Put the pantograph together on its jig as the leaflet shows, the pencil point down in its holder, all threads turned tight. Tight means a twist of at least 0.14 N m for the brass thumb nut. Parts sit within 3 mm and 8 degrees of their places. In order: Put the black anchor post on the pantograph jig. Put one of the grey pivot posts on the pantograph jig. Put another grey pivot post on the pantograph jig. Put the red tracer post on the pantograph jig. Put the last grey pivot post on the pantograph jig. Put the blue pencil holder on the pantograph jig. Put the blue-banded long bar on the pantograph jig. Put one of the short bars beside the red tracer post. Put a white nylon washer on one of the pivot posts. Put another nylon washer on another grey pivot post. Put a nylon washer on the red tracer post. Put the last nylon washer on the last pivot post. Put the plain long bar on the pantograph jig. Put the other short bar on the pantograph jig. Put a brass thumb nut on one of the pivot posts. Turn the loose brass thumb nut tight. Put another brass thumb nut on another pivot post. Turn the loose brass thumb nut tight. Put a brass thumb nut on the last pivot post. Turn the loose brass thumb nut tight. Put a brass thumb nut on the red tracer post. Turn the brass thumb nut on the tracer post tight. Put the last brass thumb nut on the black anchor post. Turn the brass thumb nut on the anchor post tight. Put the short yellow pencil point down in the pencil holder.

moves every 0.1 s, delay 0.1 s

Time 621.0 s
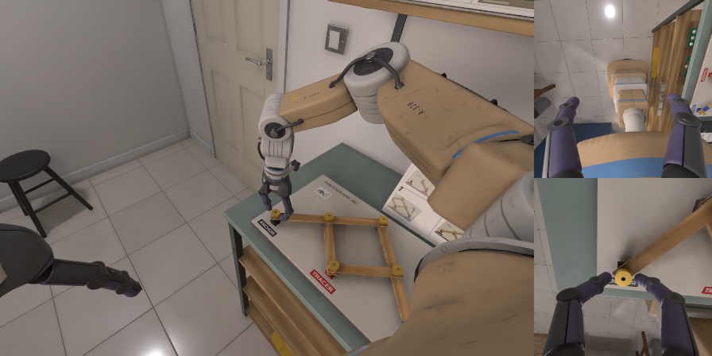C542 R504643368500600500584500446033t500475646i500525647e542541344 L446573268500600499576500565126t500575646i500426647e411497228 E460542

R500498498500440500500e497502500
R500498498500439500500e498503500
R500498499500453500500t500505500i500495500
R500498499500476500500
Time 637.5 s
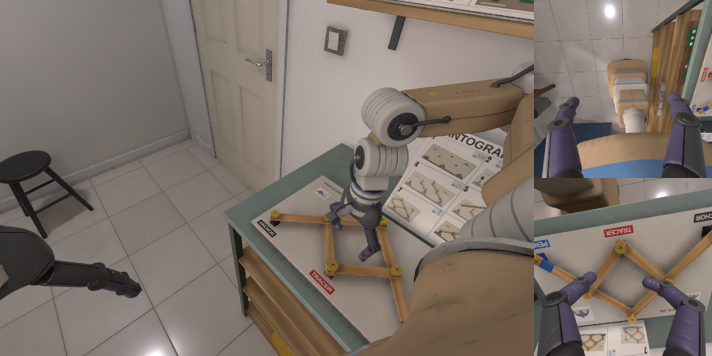C542 R545626333499600500450499587059t500456645i500531632e595541330 L446573268500600499576500565126t500575646i500426647e409498229 E460542

Rt500511488i500494499
R500499499t500511489i500495500
Rt500509493i500495500
Rt500506497
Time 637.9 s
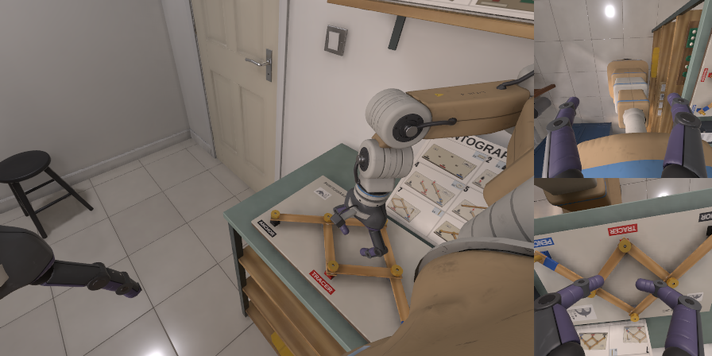C542 R546626332500600500450500587037t500469632i500523631e595541330 L446573268500600499576500565126t500575646i500426647e410498229 E460542

Rt500505499
Rt500505500 B497500500
Rt500504500i500499499 B492500500
Rt500506498i500494497 B487500500
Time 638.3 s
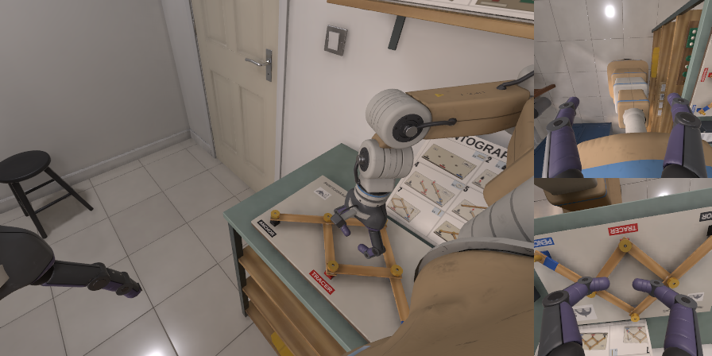C542 R546626332500600500450500587027t500476630i500520631e596541329 L446574268500600499576500565126t500575646i500426647e411498228 E460542

Rt500501499i500497499 B482500500
Rt500503498i500494497 B476500500
Rt500500501i500503501 B471500500
Ri500504502 B466500500
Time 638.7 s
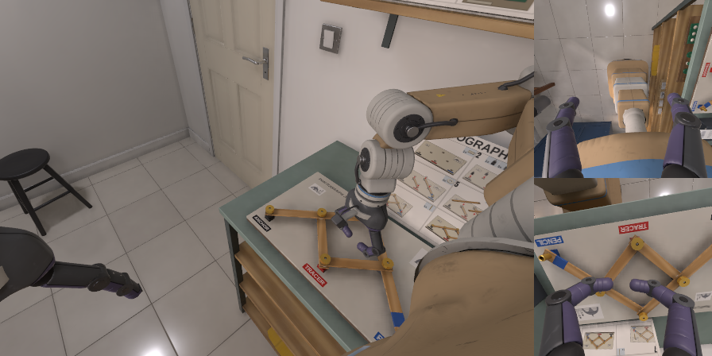C542 R546626332500600500450500587018t500480628i500515628e597541328 L446573268500600499576500565126t500575646i500426647e411498227 E460542

B460500500
B456500500
B451500500
B449500500
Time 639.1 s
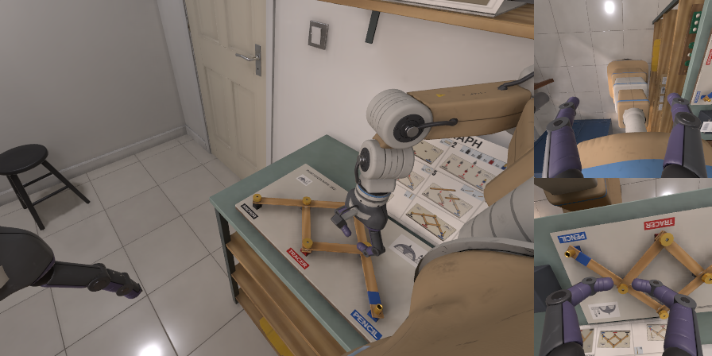C542 R546626332500600500450500587023t500479630i500519631e598541327 L446573268500600499576500565126t500575646i500426647e412498226 E460542

B444500500
B440500500
B437500500
B433500500
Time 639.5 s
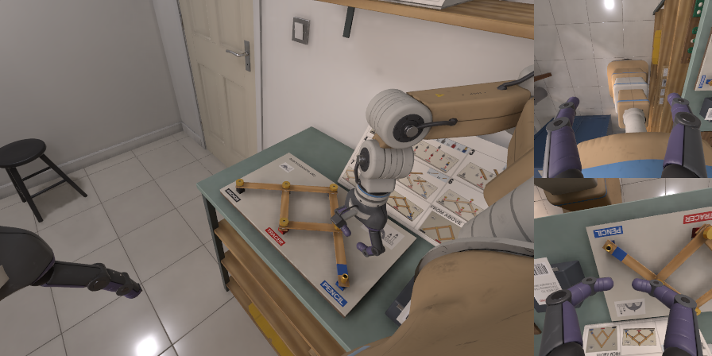C542 R546626332500600500450500587023t500479630i500520631e598541326 L446573268500600499576500565126t500575646i500426647e413498225 E460542

B432500500
B428500501
B426500501
B425500500
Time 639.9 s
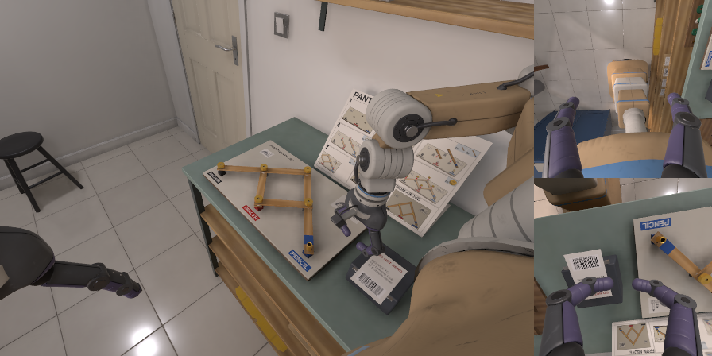C542 R546626332500600500450500587023t500479630i500520631e598541327 L446573268500600499576500565126t500575646i500426647e412498225 E460542

B424500500
B423500500
B422500500
B422500500
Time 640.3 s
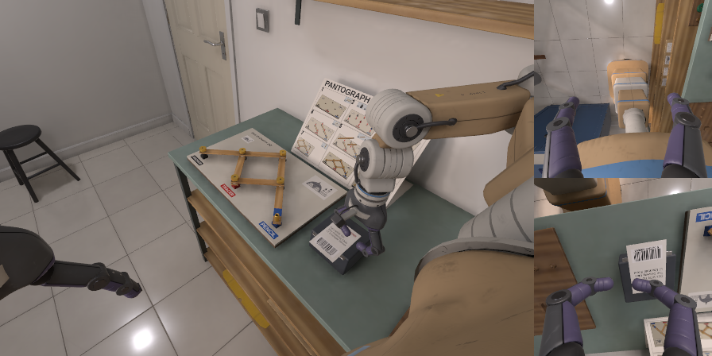C542 R546626332500600500450500587023t500479630i500520631e598541327 L446573268500600499576500565126t500575646i500426647e412498226 E460542

B421500500
B422500500
R500498498 B425500500
B426500500
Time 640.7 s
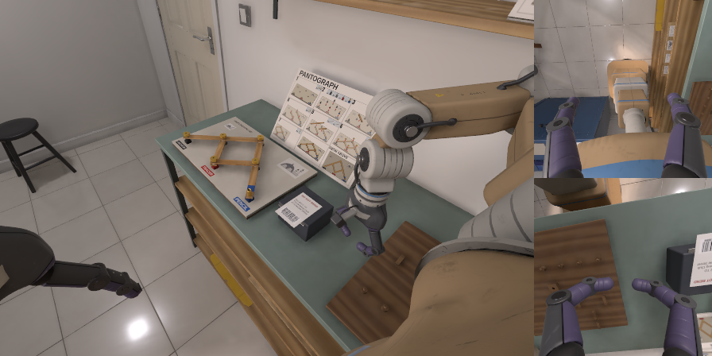C542 R546626332500600500450500587023t500479630i500520631e597541327 L446573268500600499576500565126t500575646i500426647e412498226 E460542

B427500500
B432500500
B432500500
B434500500
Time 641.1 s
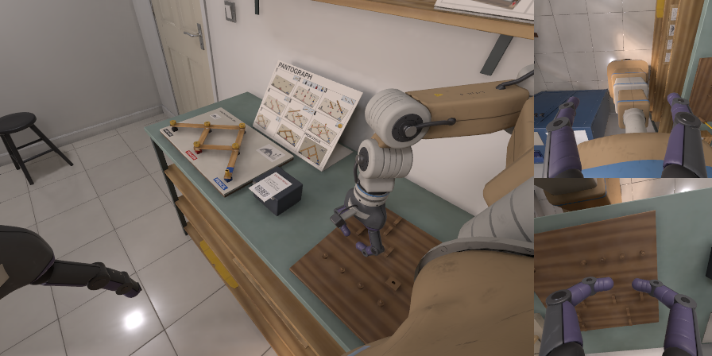C542 R546626332500600500450500587023t500479630i500520631e597541327 L446573269500600499576500565126t500575646i500426647e412498226 E460542

B438500500
B441500500
B446500500
B450500501
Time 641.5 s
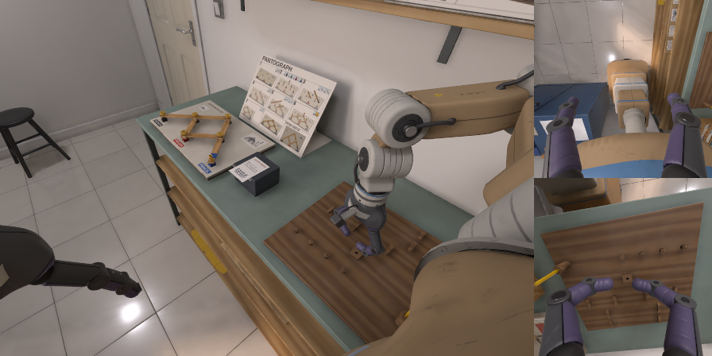C542 R546626333500600500450500587023t500479630i500520631e596541329 L445573269500600499576500565126t500575646i500426647e411498227 E460542

B454500501
B459500500
B464500500
B469500500
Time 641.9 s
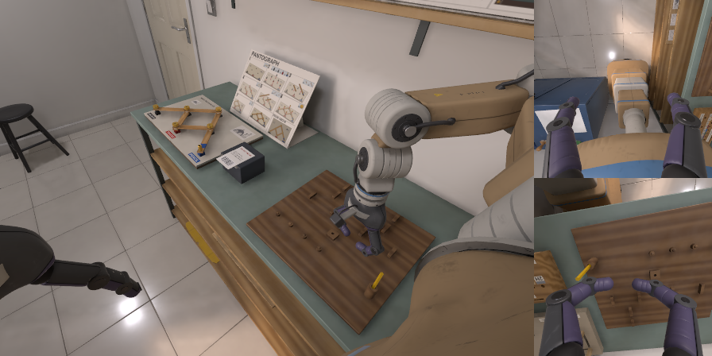C542 R546626333500600500450500587023t500479630i500520631e596541329 L445573269500600499576500565126t500575646i500426647e411498228 E460542

B474500500
B479500500
B484500500
B490500500
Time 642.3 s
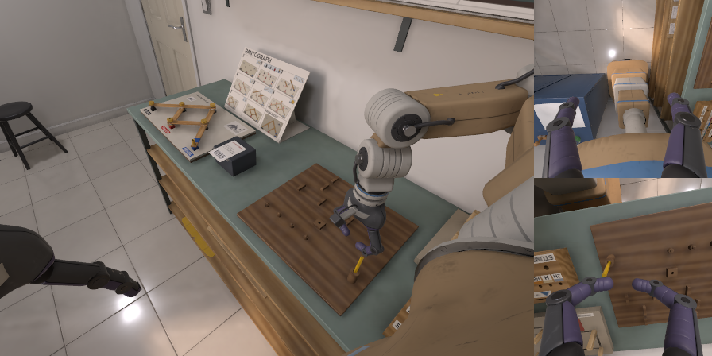C542 R546626333500600500450500587023t500479630i500520631e595541330 L445573269500600499576500565126t500575646i500426647e410498229 E460542

B495500500
hold
hold
hold
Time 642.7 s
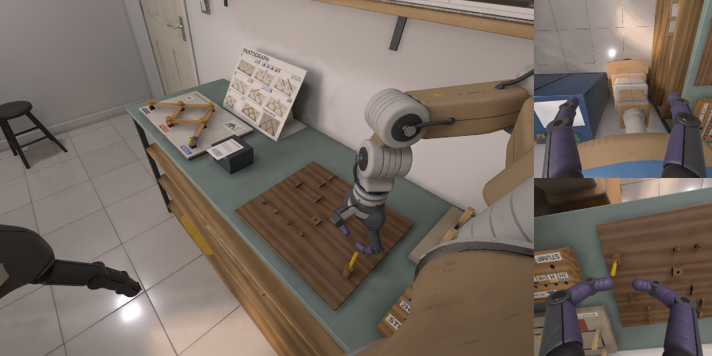C542 R546626333500600500450500587023t500479630i500520631e595541330 L445574269500600499576500565126t500575646i500426647e410498229 E460542

hold
R505501493
R509505490
R508509491
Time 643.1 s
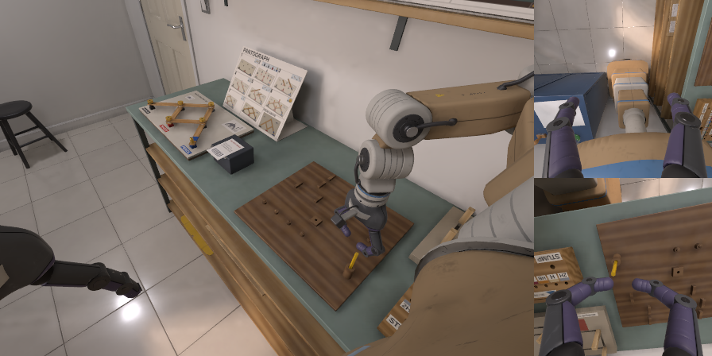C542 R547627331500600500450500587023t500479630i500520631e597542329 L446573268500600499576500565126t500575646i500426647e410498229 E460542

R505510493
R502507496
hold
hold
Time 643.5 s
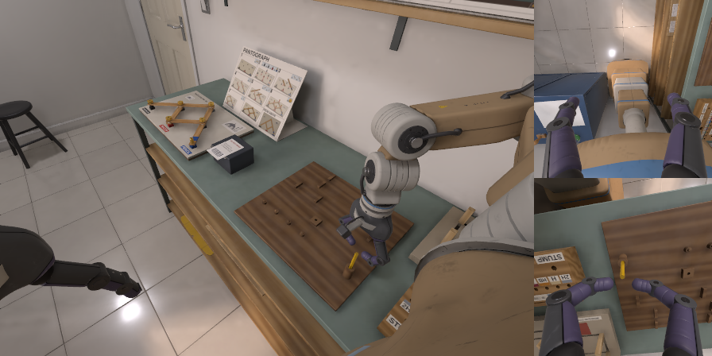C542 R549631329500600500450500587023t500479630i500520631e597542328 L446573268500600499576500565126t500575646i500426647e410498229 E460542

hold
R500507499
R500516499
R500518499
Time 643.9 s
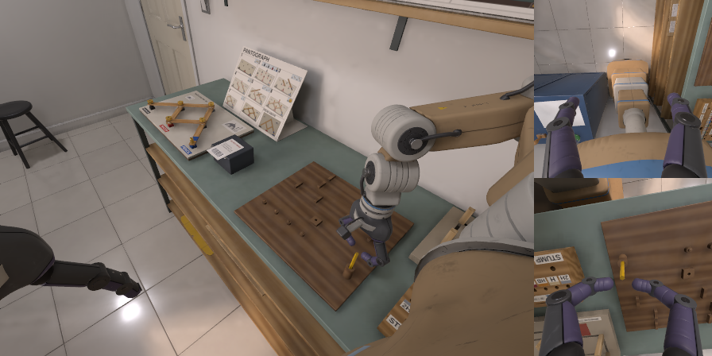C542 R549633329500600500450500587023t500479630i500520631e597543329 L446573268500600499576500565126t500575646i500426647e410498229 E460542

R499513499
R500507498
hold
hold
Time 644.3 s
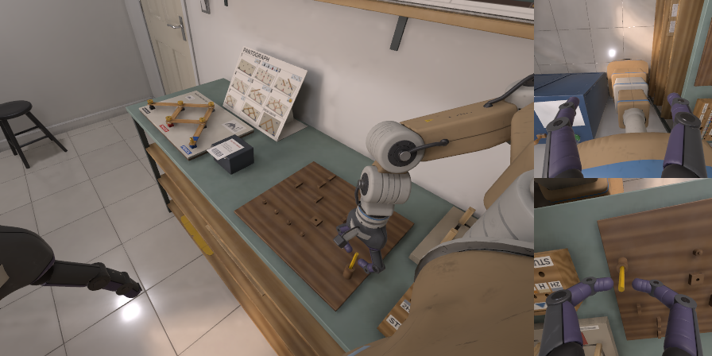C542 R549639329500600500450500587023t500479630i500520631e596544329 L446573268500600499576500565126t500575646i500426647e410498229 E460542

R500498499t500506500i500495500
hold
Ri500495500
Rt500503501i500495500
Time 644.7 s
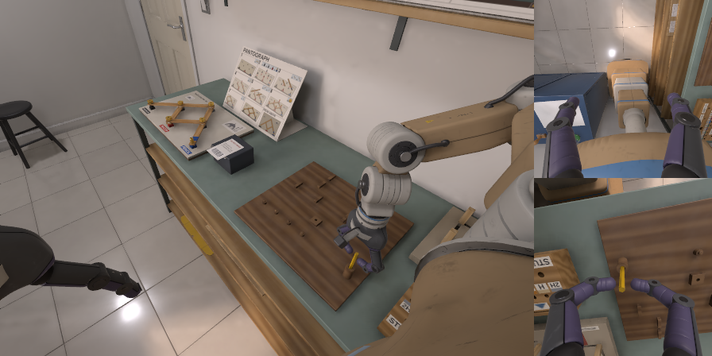C542 R549639329500600500450500587014t500485630i500516631e596544329 L446573268500600499576500565126t500575646i500426647e410498229 E460542

Ri500495500
Rt500503500i500495500
Rt500504500i500495500
Rt500504500i500495500
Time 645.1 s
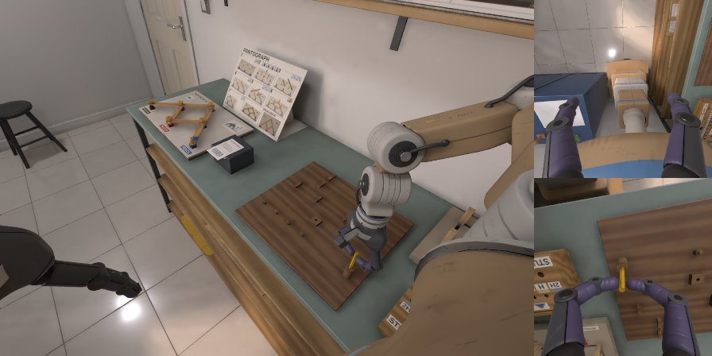C542 R549639329500600500450500587006t500487630i500510631e596544329 L446573268500600499576500565126t500575646i500426647e410498229 E460542

Rt500499499i500499499
Rt500501498i500496497
Rt500503497i500494496
hold
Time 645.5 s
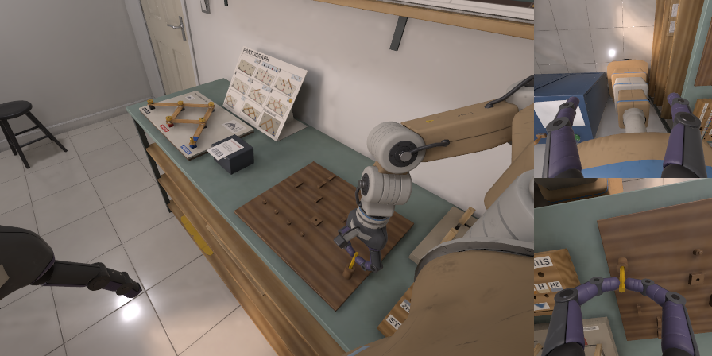C542 R549639329500600500450500587004t500488630i500509630e596544329 L446573268500600499576500565126t500575646i500426647e410498229 E460542

hold
hold
R499488498
R500477498
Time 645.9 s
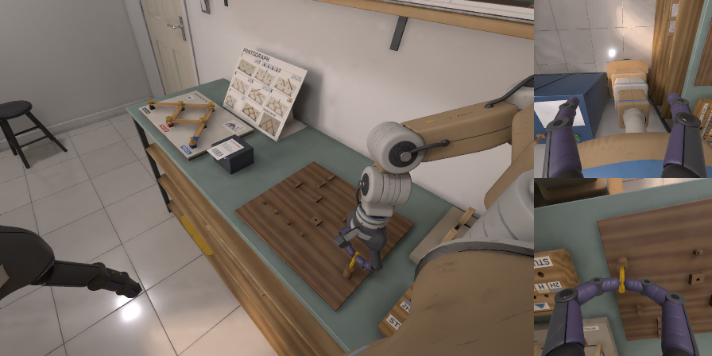C542 R549638329500600500450500587003t500489629i500508630e596544329 L446573268500600499576500565126t500575646i500426647e410498229 E460542

R500470498
R498469501
R487474510501498500500
R474481521501495499500
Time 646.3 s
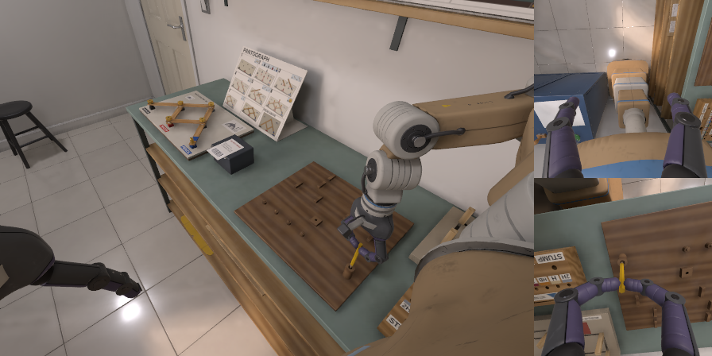C542 R548627330499600500450499587003t500489629i500508630e597541329 L446573268500600499576500565126t500575646i500426647e410498229 E460542

R462486531500492499500e458483528 Le502500501
R453487539500491499500e450475529
R451487543501490499500e445474524
R451488542501490499500
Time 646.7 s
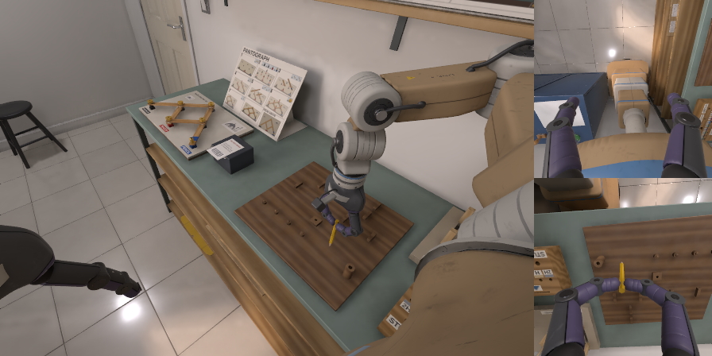C542 R532622344501600500441500580003t500489629i500508630e577533339 L446574268500600499576500565126t500575646i500426647e410498228 E460542

R451488542501490500500
R450488541501490500500e441484509
R451489541502490500500e437485504
R454488539502491500500
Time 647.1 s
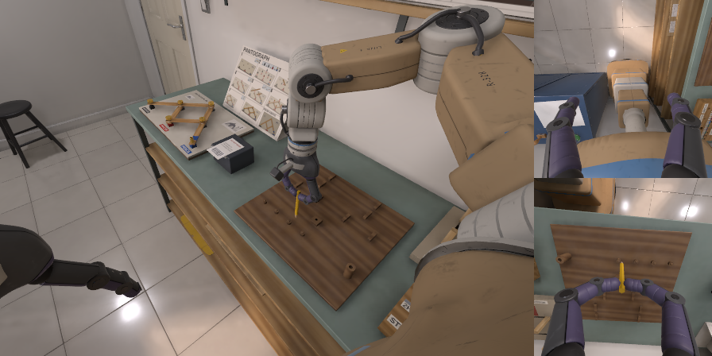C542 R511617363502600500429501571002t500489629i500508630e552526343 L446573268500600499576500565126t500575646i500426647e410497228 E460542

R465492528501493500500
R476494519501495500500
R489497509
R497498502
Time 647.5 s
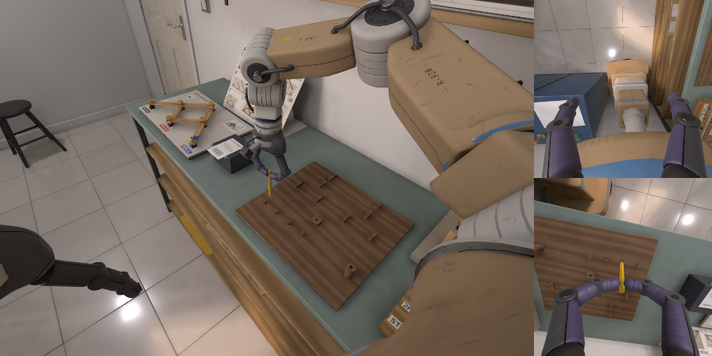C542 R498614374502600501423501564002t500489629i500508630e537526342 L446573268500600499576500565126t500575646i500426647e411497228 E460542

hold
hold
R500498498501500500500
hold
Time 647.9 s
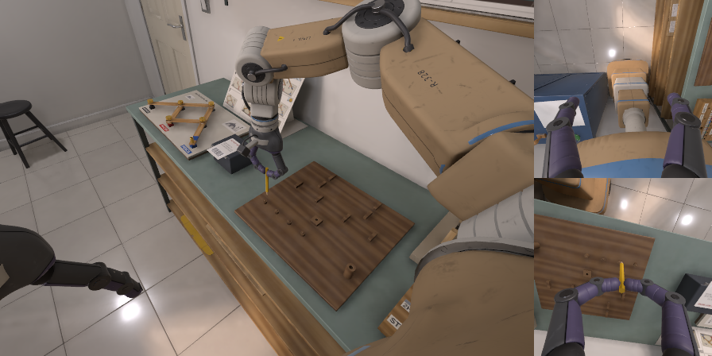C542 R497614374502600502423500564002t500489629i500508630e537526342 L446573268500600499576500565126t500575646i500426647e410497228 E460542

hold
B503500500
B507500500
B511500500
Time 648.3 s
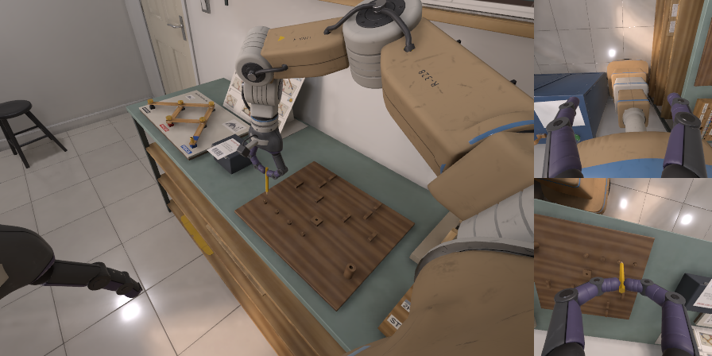C542 R497614375502600502423500564002t500489629i500508630e536526343 L446573268500600499576500565126t500575646i500426647e410497229 E460542

B515500500
B519500500
B522500500
B525500499
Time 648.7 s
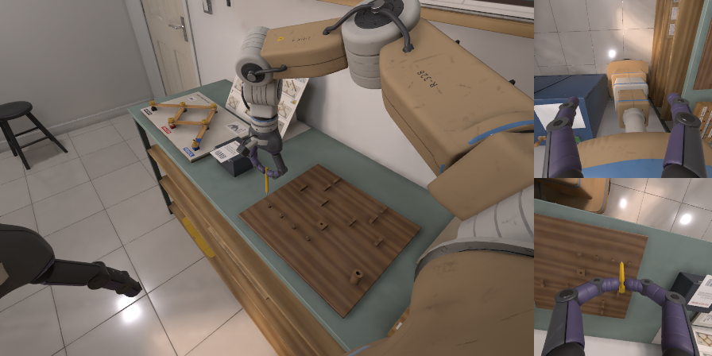C542 R497614375502600502423500564002t500489629i500508630e536526343 L446573268500600499576500565126t500575646i500426647e410497229 E460542

B529500499
B532500500
B535500500
B537500500
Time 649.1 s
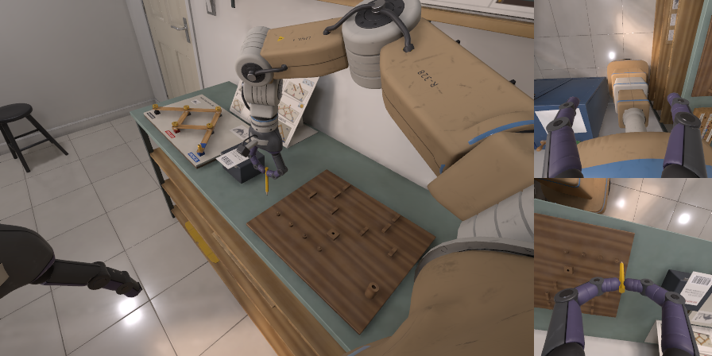C542 R497614375502600502423500564002t500489629i500508630e535526344 L446573268500600499576500565126t500575646i500426647e409497230 E460542

B539500500
B542500500
B542500499
B544500499
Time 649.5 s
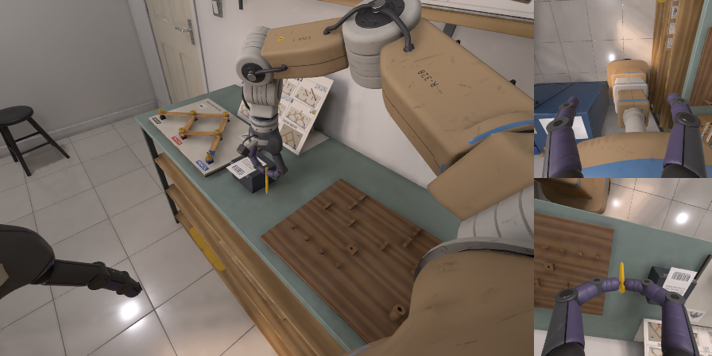C542 R497614375502600502423500564002t500489629i500508630e536526343 L446573268500600499576500565126t500575646i500426647e409497230 E460542

B546501500
B546501500
B547500500
B548500500
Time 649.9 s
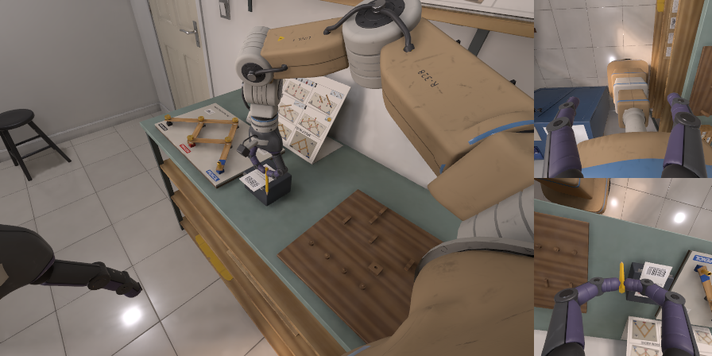C542 R497614375502600502423500564002t500489629i500508630e535526344 L446573268500600499576500565126t500575646i500426647e409497230 E460542

B547500500
B546500499
B545500499
B544500500
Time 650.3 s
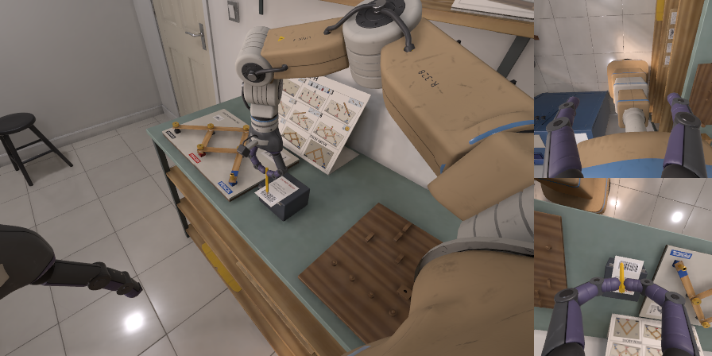C542 R498614374502600502423500564002t500489629i500508630e536526343 L446573268500600499576500565126t500575646i500426647e409497230 E460542

B543500500
B541500500
B539500500
B537500499
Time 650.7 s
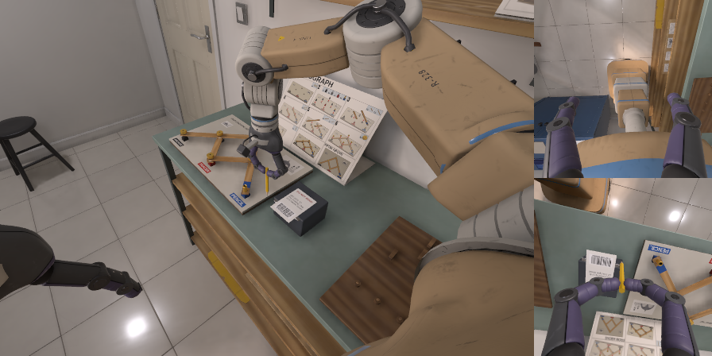C542 R498614374502600502423500564002t500489629i500508630e536526343 L446573268500600499576500565126t500575646i500426647e409497230 E460542

B534500499
B531500500
B528500500
B525500500
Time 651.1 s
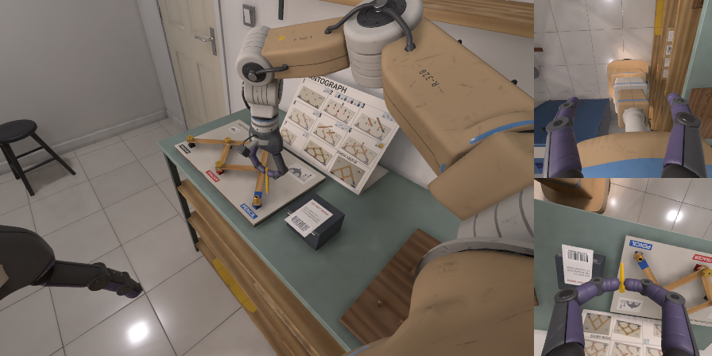C542 R498614374502600502423500564002t500489629i500508630e537526343 L446573268500600499576500565126t500575646i500426647e410497229 E460542

B522500500
B518500500
B514500500
B510500500
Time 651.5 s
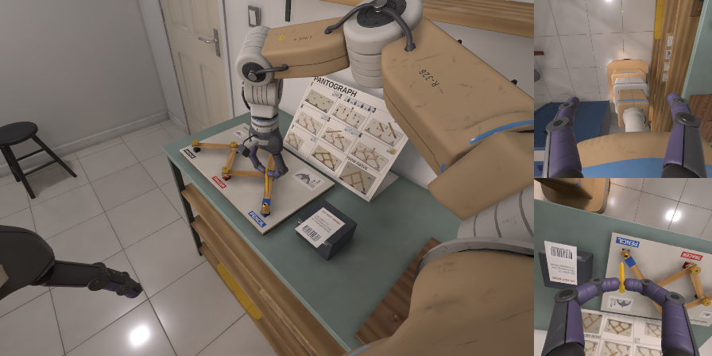C542 R498614374502600502423500564002t500489629i500508630e537526342 L446573268500600499576500565126t500575646i500426647e411497228 E460542

B506500500
hold
hold
hold
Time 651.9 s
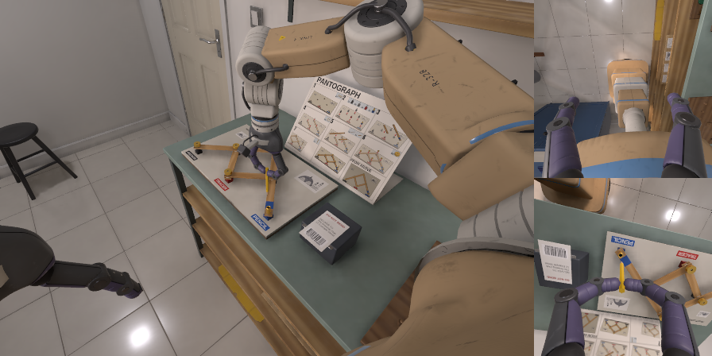C542 R498614374502600502423500564002t500489629i500508630e538526342 L446573268500600499576500565126t500575646i500426647e411497228 E460542

R501506497501500500500
R501513496501500501500
R502516496501500501500
R502514496502500501500
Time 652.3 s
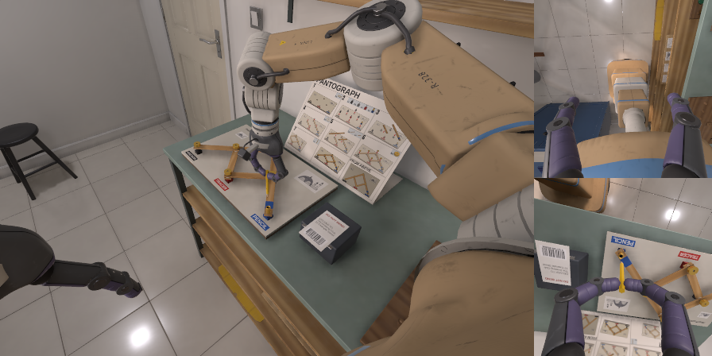C542 R498618374501600503423499564002t500489629i500508630e539528343 L446573268500600499576500565126t500575646i500426647e411497228 E460542

R501507496
hold
R500498498
hold
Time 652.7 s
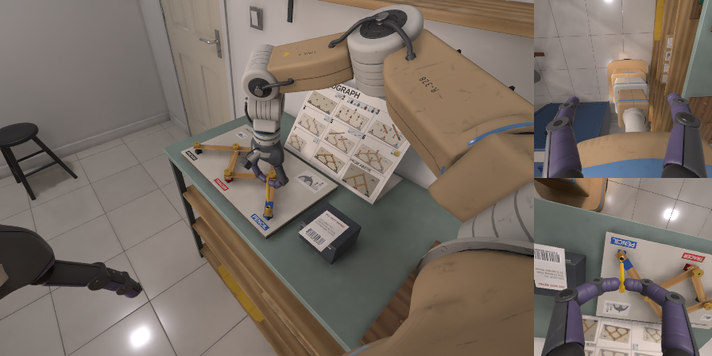C542 R498621373501600505423498564002t500489629i500508630e540530343 L446573268500600499576500565126t500575646i500426647e410497228 E460542

R500500498
R500506499
R501512499
R501513499
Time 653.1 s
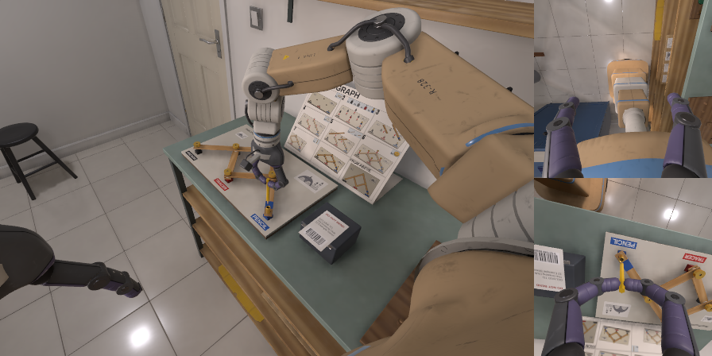C542 R498624374501600505423498564002t500489629i500508630e539531343 L446573268500600499576500565126t500575646i500426647e411497228 E460542

R501511498
R500510498
R500510498
R500510498
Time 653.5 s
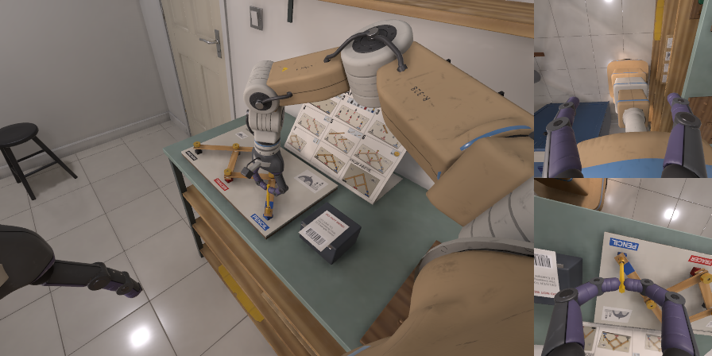C542 R498629374501600504423498564002t500489629i500508630e539535343 L446573268500600499576500565126t500575646i500426647e410497228 E460542

R500510498
R500510498
R500510498
R500510498
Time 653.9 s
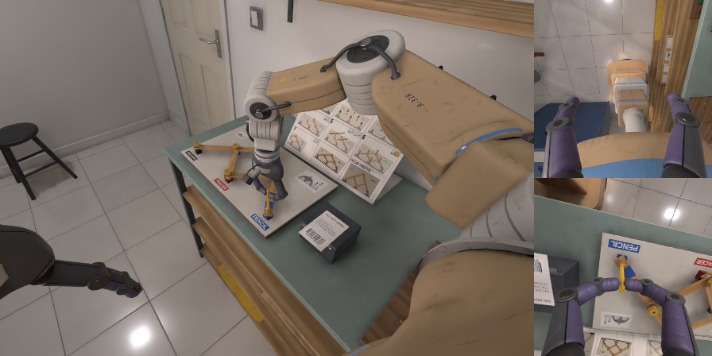C542 R498634374501600504423498564002t500489629i500508630e538538344 L446573268500600499576500565126t500575646i500426647e411497228 E460542

R500509498
R500505498
hold
hold
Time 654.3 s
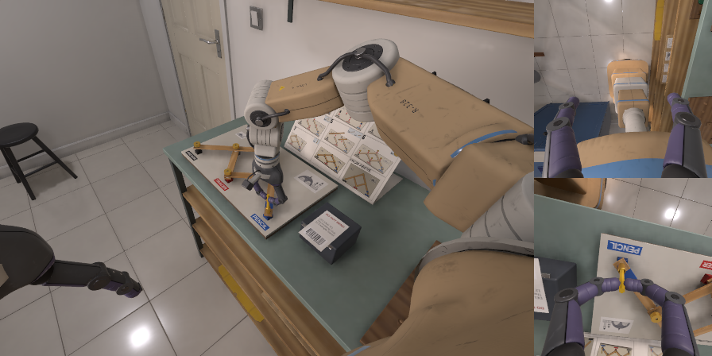C542 R498637374501600504423498564002t500489629i500508630e537540343 L446573268500600499576500565126t500575646i500426647e411497228 E460542

Rt500503499i500496498
Rt500501500i500499500
Rt500499500i500501500
Rt500497500i500503500
Rt500494500i500505499
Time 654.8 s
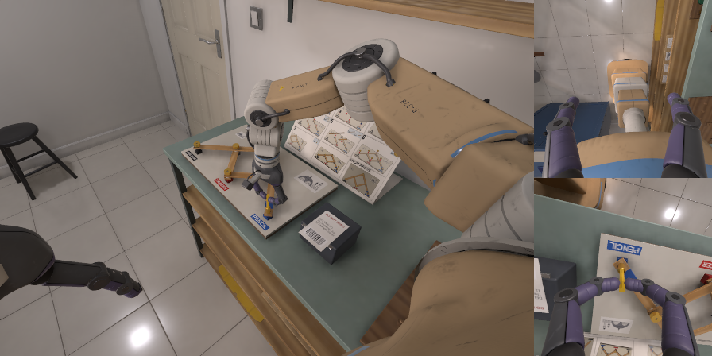C542 R498637374501600505423498564006t500487630i500510630e537540343 L446573268500600499576500565126t500575646i500426647e411497228 E460542

Rt500484501i500517500
Rt500489501i500514500
hold
hold
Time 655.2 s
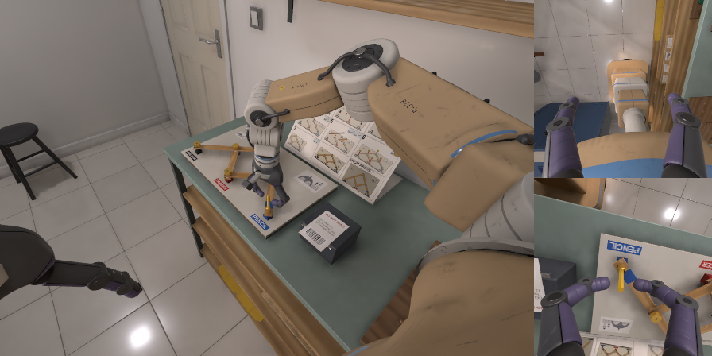C542 R498637374501600505423498564032t500474631i500524630e537540343 L446573268500600499576500565126t500575646i500426647e411497228 E460542

hold
Rt500500499
hold
R501497498
R501488498
R501477499
